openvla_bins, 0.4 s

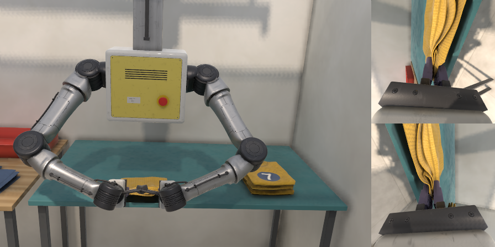R -82 258 1257, -24 10 97, 2 -99 10, 7. L -231 252 1247, 11 11 99, -2 99 -11, 8. Base. Camera 668, 5 -96 -29

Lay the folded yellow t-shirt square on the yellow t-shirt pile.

128 127 128 127 128 127 15 128 127 128 127 128 128 14 128 128 128
